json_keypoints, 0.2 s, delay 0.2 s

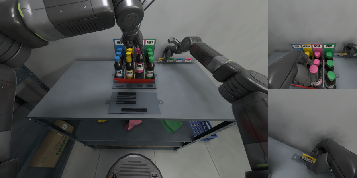R 775 -201 941, 14 35 -93, 99 1 16, 11, tips 15 28 124, 15 65 125, 6 44 74, -10 40 66, -22 39 60. L 570 -17 1101, 22 -40 -89, -89 -45 -2, 13, tips 15 -28 124, 15 -65 126, 6 -45 63, -10 -43 56, -22 -42 51. Base. Head 2 40. Camera 144 1 1290, 67 2 -74, 3 -100 0
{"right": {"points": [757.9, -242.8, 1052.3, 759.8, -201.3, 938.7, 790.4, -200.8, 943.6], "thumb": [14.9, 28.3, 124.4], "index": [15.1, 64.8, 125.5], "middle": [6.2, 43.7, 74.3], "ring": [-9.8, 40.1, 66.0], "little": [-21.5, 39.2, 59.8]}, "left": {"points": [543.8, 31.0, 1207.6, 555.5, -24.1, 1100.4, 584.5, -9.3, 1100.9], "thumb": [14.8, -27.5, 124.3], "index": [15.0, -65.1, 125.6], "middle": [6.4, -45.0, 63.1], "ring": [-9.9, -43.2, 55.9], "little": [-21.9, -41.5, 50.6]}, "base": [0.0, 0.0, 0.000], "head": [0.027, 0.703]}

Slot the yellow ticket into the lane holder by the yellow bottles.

{"right": {"points": [758.3, -242.6, 1050.9, 765.6, -201.0, 938.1, 785.3, -200.8, 941.3], "thumb": [14.9, 37.7, 124.7], "index": [16.4, 55.4, 125.6], "middle": [6.0, 43.9, 74.0], "ring": [-9.9, 40.3, 65.8], "little": [-21.3, 39.2, 59.9]}, "left": {"points": [547.1, 29.5, 1178.2, 564.4, -22.7, 1071.1, 582.2, -13.7, 1071.4], "thumb": [15.7, -40.9, 120.4], "index": [16.9, -51.6, 121.5], "middle": [6.3, -44.5, 63.4], "ring": [-10.1, -42.6, 55.7], "little": [-21.5, -41.6, 51.0]}}
